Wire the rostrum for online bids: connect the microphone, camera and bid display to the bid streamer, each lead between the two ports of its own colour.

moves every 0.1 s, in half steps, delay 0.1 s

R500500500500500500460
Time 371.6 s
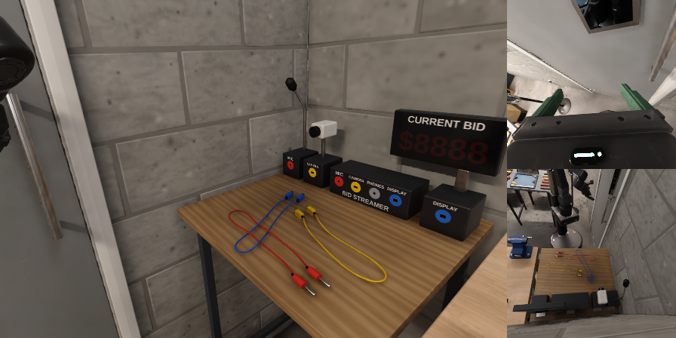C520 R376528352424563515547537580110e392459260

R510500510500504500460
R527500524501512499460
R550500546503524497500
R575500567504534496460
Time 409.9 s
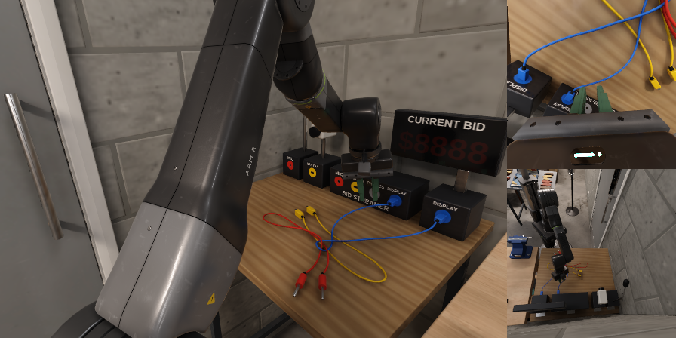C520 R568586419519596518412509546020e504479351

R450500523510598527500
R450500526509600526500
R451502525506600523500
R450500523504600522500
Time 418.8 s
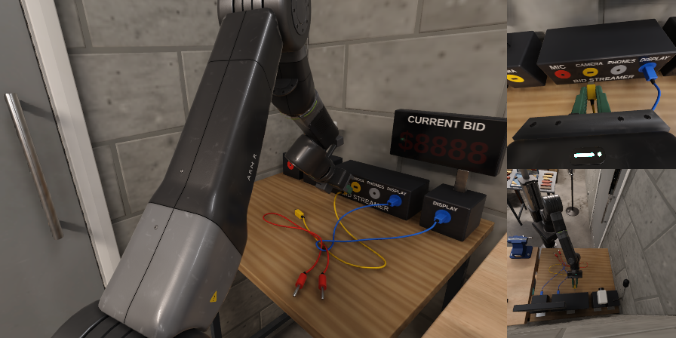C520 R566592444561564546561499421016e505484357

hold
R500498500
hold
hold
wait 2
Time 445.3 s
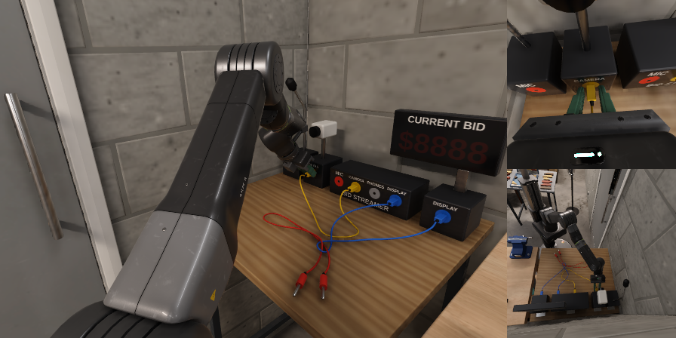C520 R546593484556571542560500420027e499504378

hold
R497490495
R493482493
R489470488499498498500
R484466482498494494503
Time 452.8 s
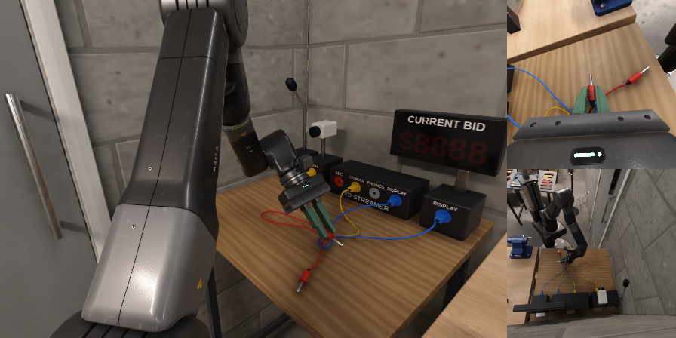C520 R540591393554572457426517435013e483481361

R522496617497406492500
R520494616494408492500
R517494613493412493500
R514496613490414493500
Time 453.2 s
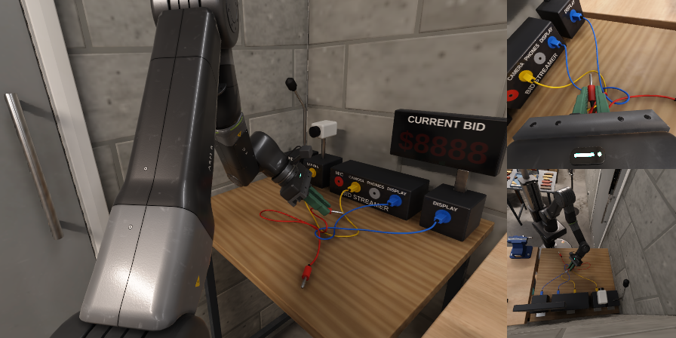C520 R544590416573568495478516404013e483482362

R513496611489416491500
R514498606487424489500
R517500596489434488500
R522506575491452491500
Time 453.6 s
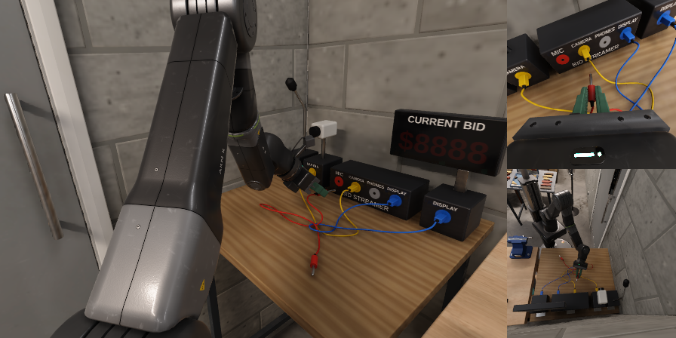C520 R547589443567564536544505410013e492485364

R526510553495470494500
R524510534499486498500
R521510519500494500500
R513504508
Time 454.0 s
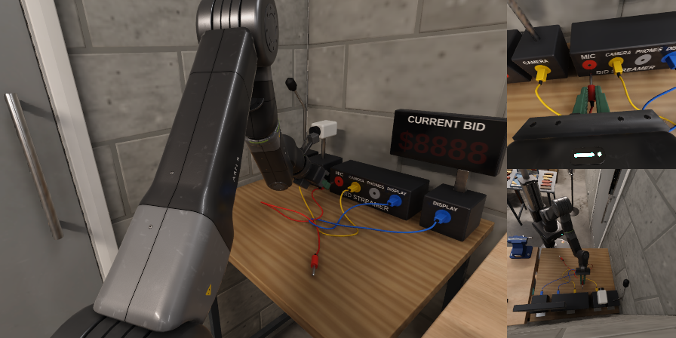C520 R552592454561564547561500420013e497490367

R506502501
hold
hold
hold
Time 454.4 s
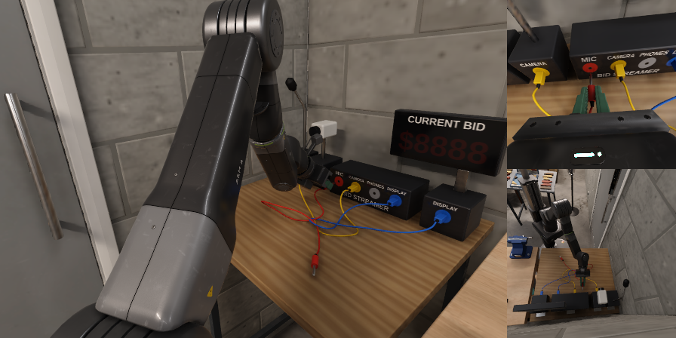C520 R554592455561563547561500421013e498490367

hold
hold
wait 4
R500498500
R504500502
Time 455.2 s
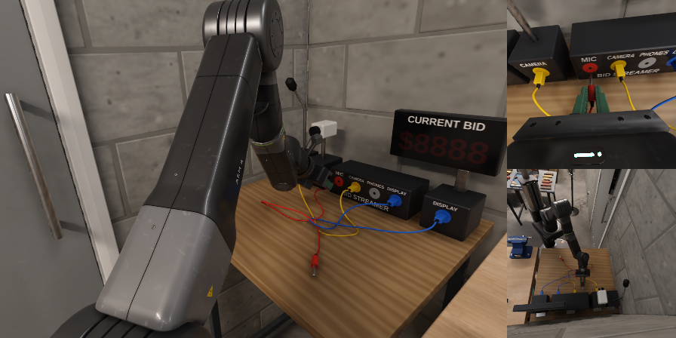C520 R554592455561563547561500421013e498490367

R506500505
R507498507
R508498504
R508498504
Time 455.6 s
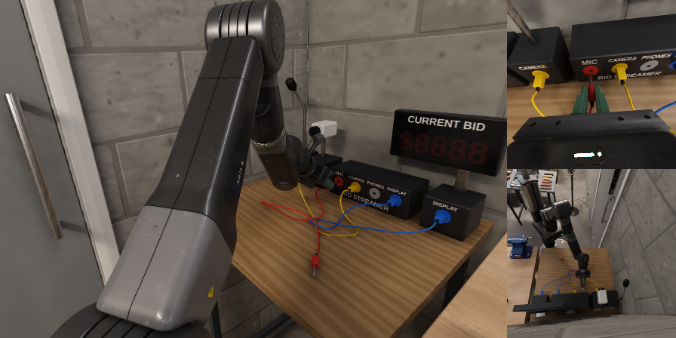C520 R556592456561563547561500421013e499491368

R508498504
R508498504
R509498506
R507498507
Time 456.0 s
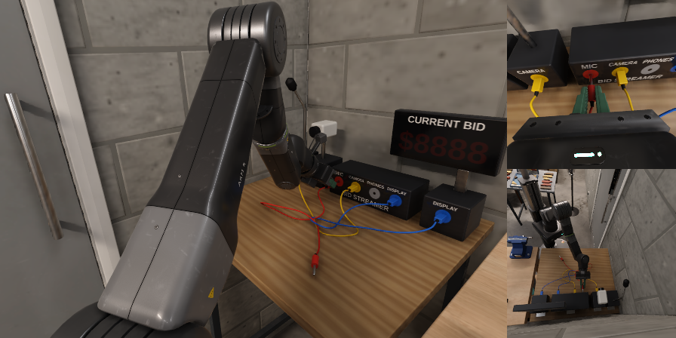C520 R558592458561564547561500421013e499492369

R508498504
R508498504
R508498504
R509498506
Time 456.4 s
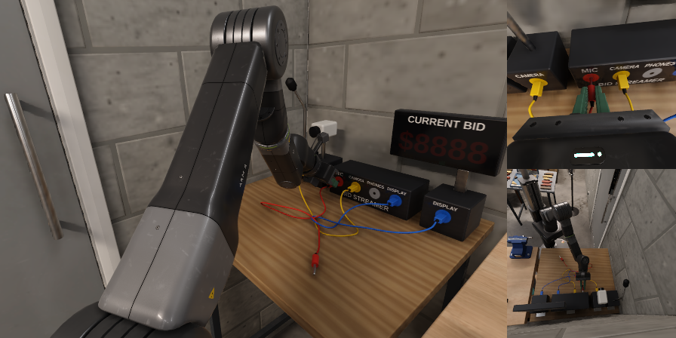C520 R559593459561564547561500421013e500493369

R511498509
R511498509
R510498507
R511498509502500499500
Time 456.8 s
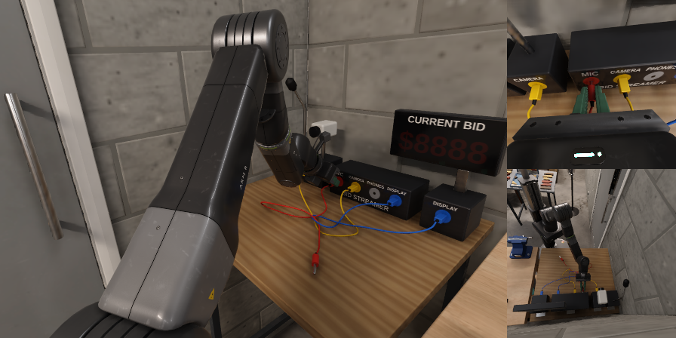C520 R561592460561564547561500421013e500495370

R515498511
R517498513
R517498513
R515498511
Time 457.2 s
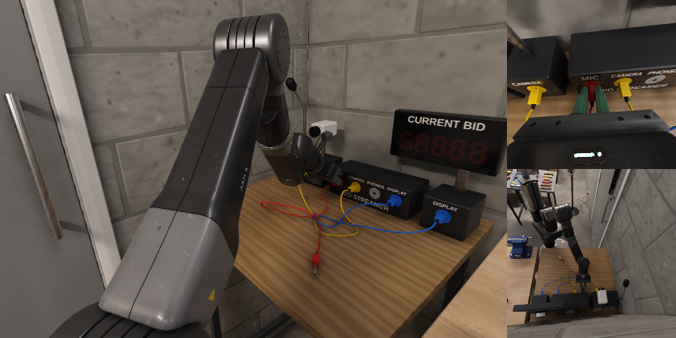C520 R563592462561564547561500420013e501496371

R513498508
hold
R510498507
R506498505
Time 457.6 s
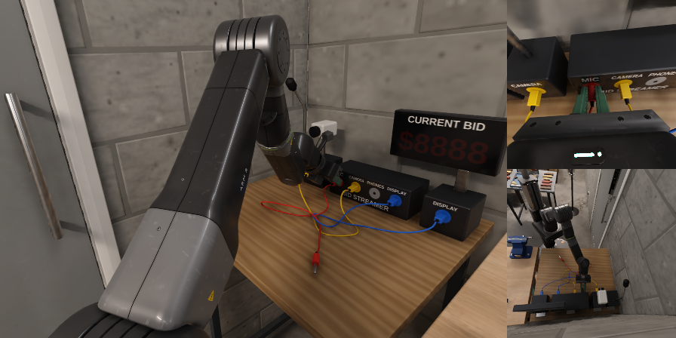C520 R563592462561564546561500421013e501496371

R501498502
R499498498
R498498497
R498498497
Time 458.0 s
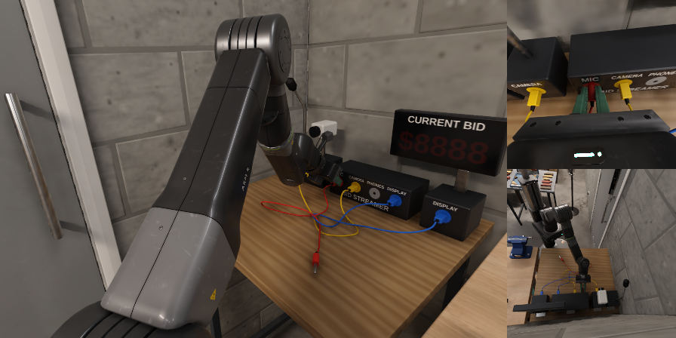C520 R563593462561563547561500421013e501496371

hold
hold
R499498498500500500513
hold
R499498498
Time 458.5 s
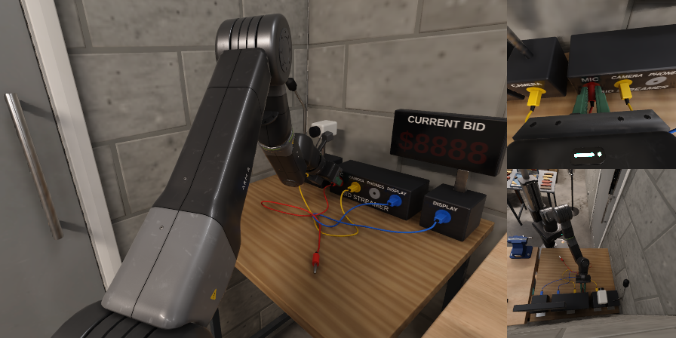C520 R563593462561563547561500421013e501496371

hold
hold
hold
hold
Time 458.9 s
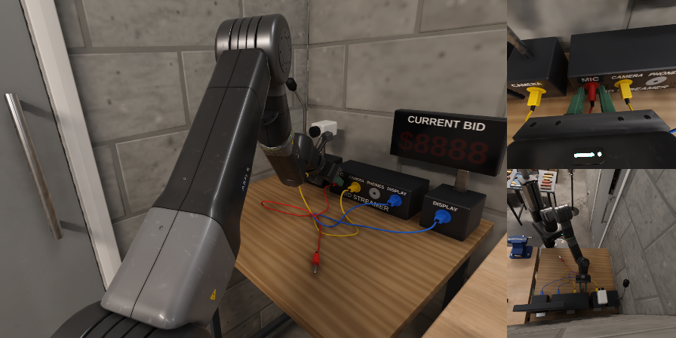C520 R563593462561563547561500421026e501496371

hold
R497490495
R493482493
R487472489500502500500
R486466483501506502503
R482468471503516505500
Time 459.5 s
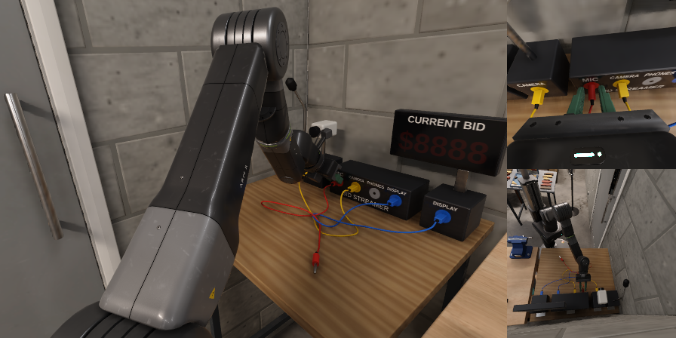C520 R561588460562564546560500420026e499491368

R479476456506530508500
R478486439511550512500
R477496423513566515500
R474502413514576517500
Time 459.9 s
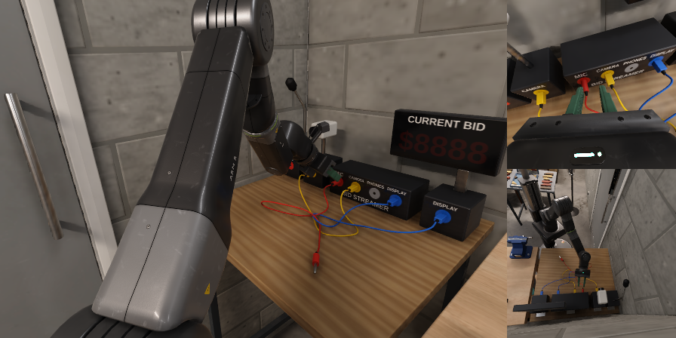C520 R557584449568566532534510406029e491487365

R474506408514582517500
R472506407513586515500
R470504406509586513500
R465504407507588513500
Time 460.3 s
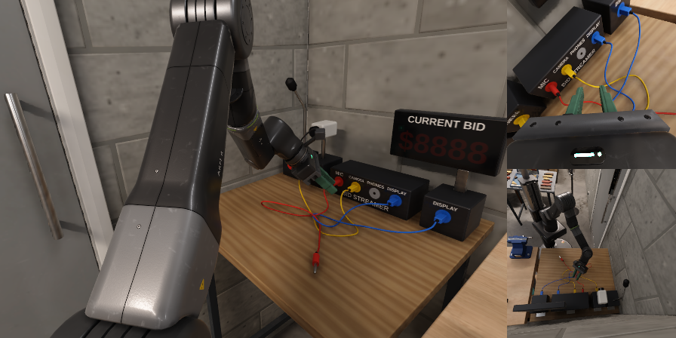C520 R551585430569573496473521406029e486485365

R465504407504590512500
R464504408499590513500
R461504408494590512500
R459504409488590514500
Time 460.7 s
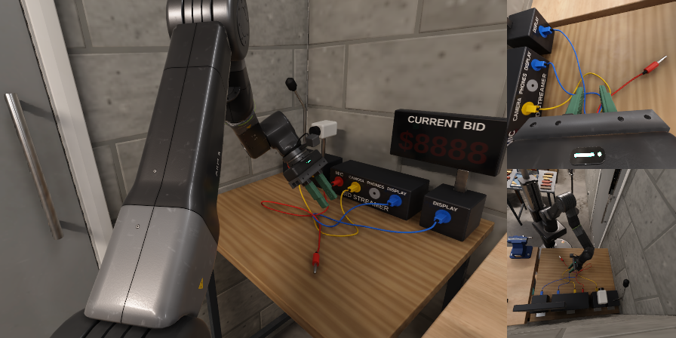C520 R543586410546578458419518444029e487486366

R459502412482588516500
R459502416476582515500
R461504425472574515500
R470514441475554513500
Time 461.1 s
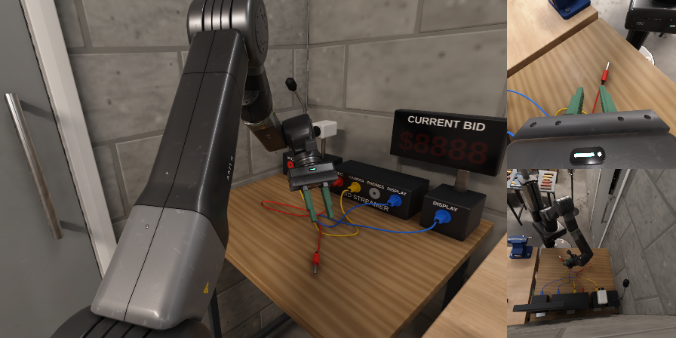C520 R535587393508574434400506495029e494489367

R480522458483534510500
R487524475491518504500
R493524487
R497514492498502501500
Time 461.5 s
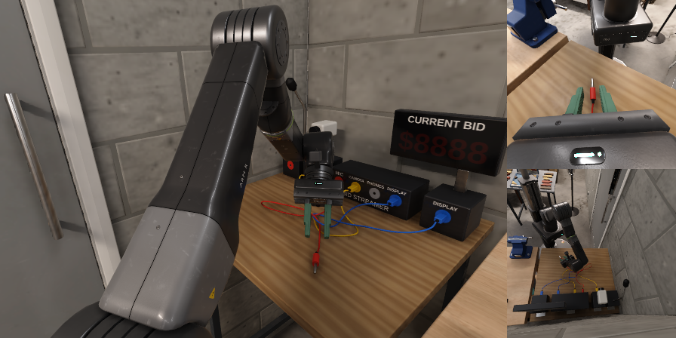C520 R530592384482564426403500524029e500494370

R499506496
hold
hold
hold
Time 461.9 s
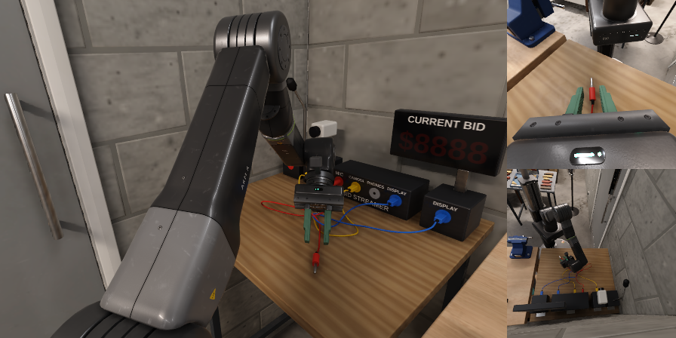C520 R530593383481564425403500524029e501495370

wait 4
R497508490
R496518484502502499500
R496526484
R499530488500502500484
R498528494
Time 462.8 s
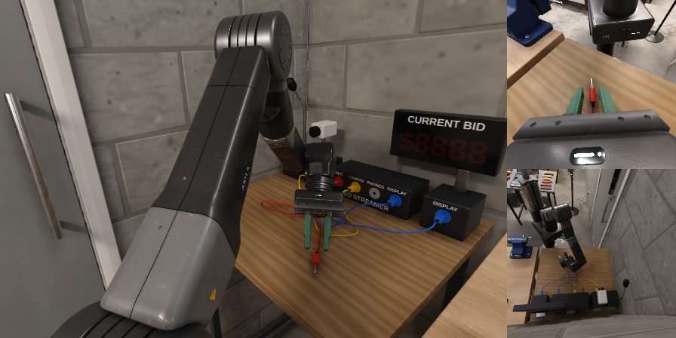C520 R530598380481564426403500525029e502496371

R498520497
R498510497
R499506498
R499504498
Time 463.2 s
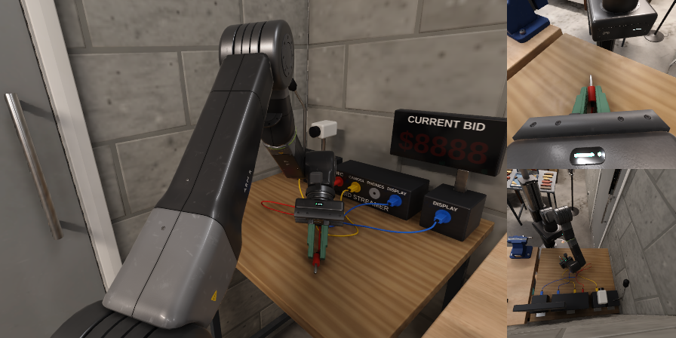C520 R530602380480564426403500526015e503498372

R499504498
R499508498
R499510498
R499510498
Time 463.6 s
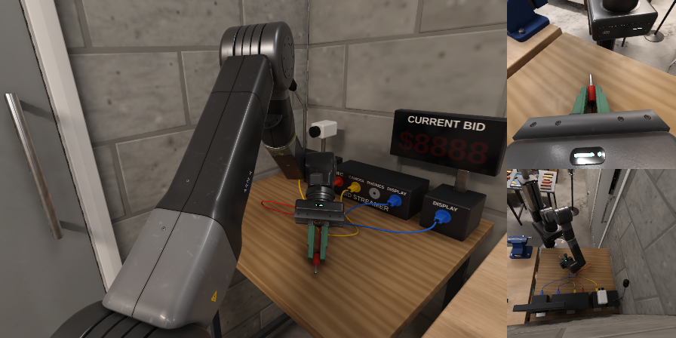C520 R530603380480564426403500526015e503499373

R498510497
hold
R498510497502500499493
R498508497502500499493
R498506497503500500493
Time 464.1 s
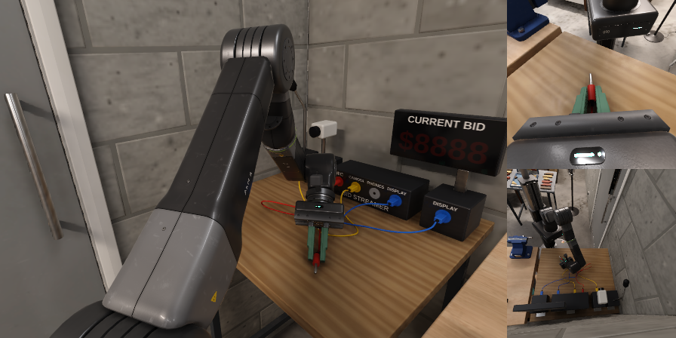C520 R530603380480563425403500526014e503499373

hold
R499506498502500499500
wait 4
R499494498
R497478500502498499500
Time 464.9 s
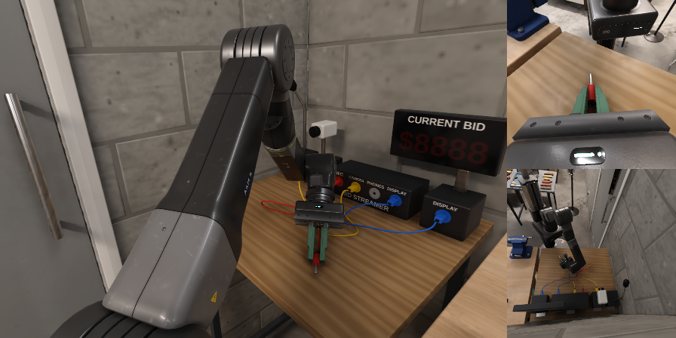C520 R530603380480564425403500526013e503499372

R497458507504492499500
R497448520509484499500
R496456550516466498500
R493474579522446499500
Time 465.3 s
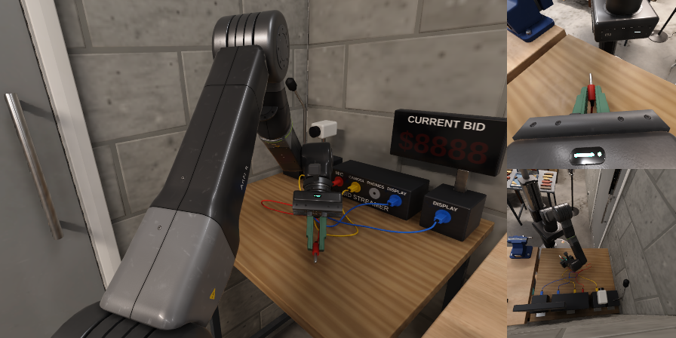C520 R530594384488568428401499516013e497492369

R489488604526430499500
R487496620526420499500
R487498625523416498500
R486498628520414498500
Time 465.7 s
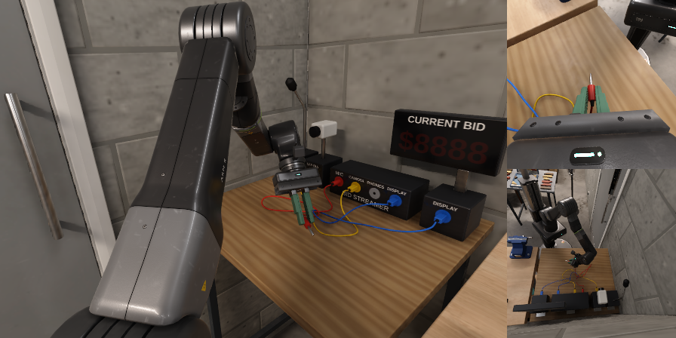C520 R527592408524580444407501463013e483491372

R486498628515414497500
R485498629511416495500
R483496630509416491500
R481494632505418489500
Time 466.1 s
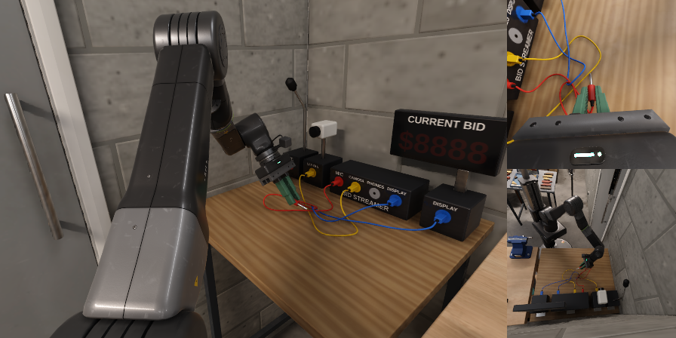C520 R524592436552582477448509415013e474494375

R480494630502418486500
R478496631500420483500
R478494631498422480500
R477494630496424478500
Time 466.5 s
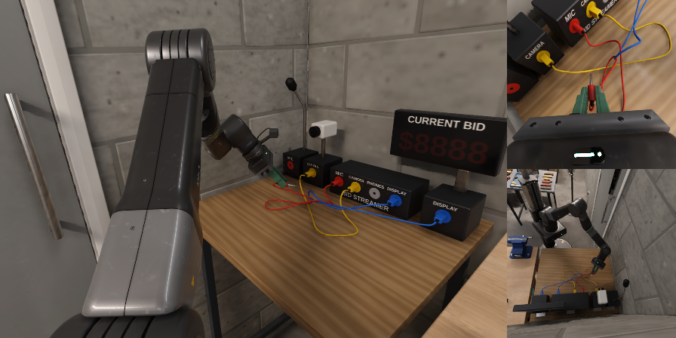C520 R519590465564576513507511401013e470501381

R480494620498430477500
R487496608498440477500
R500504586499456481500
R514510561500474490500
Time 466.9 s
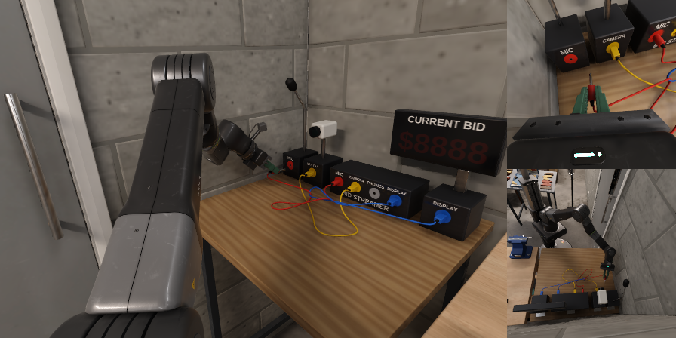C520 R515590491563566541554502416013e470510387

R523510535502488496500
R520508518502496499500
R511504509
R505502504
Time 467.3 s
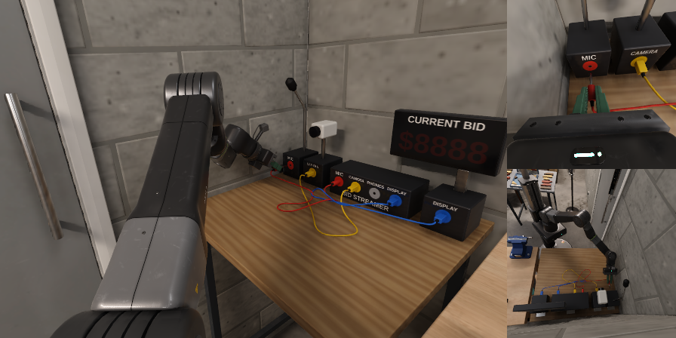C520 R519592498561564547561500421013e473515389

hold
hold
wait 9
R504500499
R508500501
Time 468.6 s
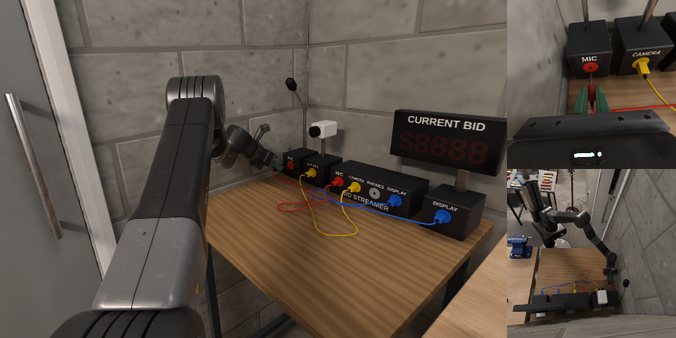C520 R520592499561564547561500421013e473516390

R510500503
R508498504
R508498504
R508498504
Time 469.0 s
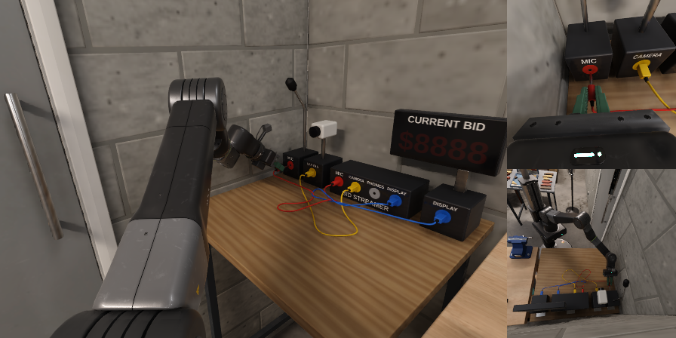C520 R522593500561564547561500420013e474517390

R508498504
R508498504
R508498504
R508498504
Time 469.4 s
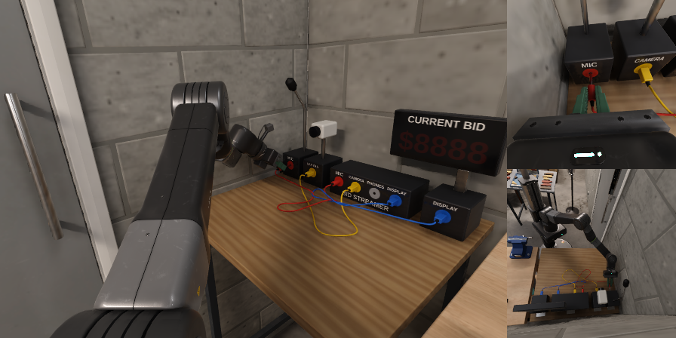C520 R524593501561564547561500420013e475519391

R509498506
R509498506
R508498504
R510498503
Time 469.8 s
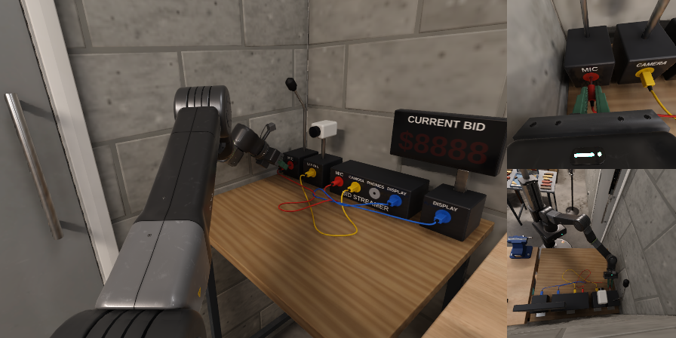C520 R525593503561564547561500420013e476521392

R511498505
R513498508
R512498506
R512498506
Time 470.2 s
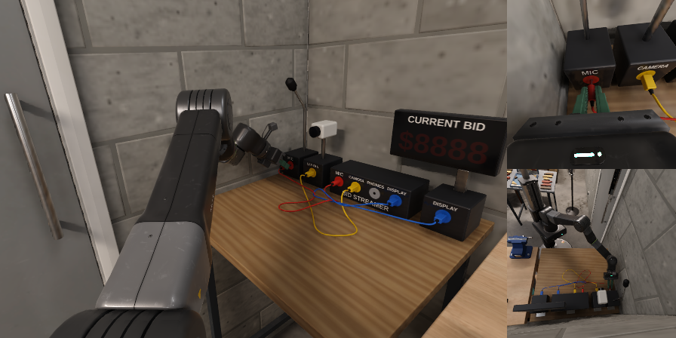C520 R527593504561564546561500420013e476523393

R513498508
R517498510
R518498512
R519498513
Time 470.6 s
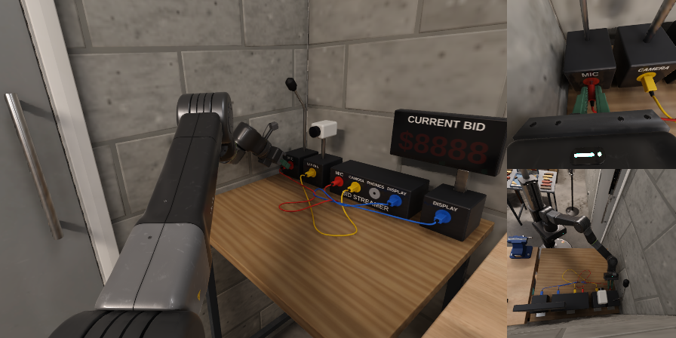C520 R527592504561565546560499420013e476524393

R518498512
R516498508
hold
R513498508
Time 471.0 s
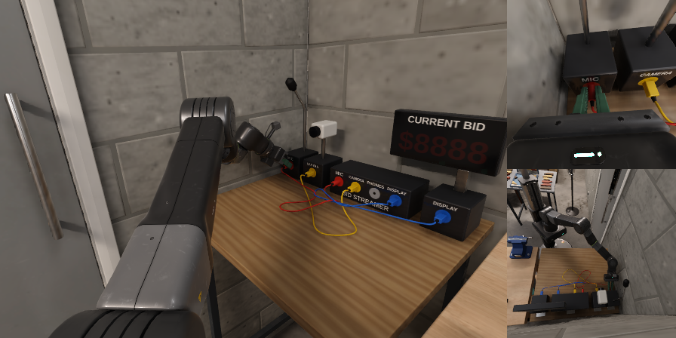C520 R529592506561565546560499420013e477527394

R509498506
R505498504
R502498499
R500498497
R499498496
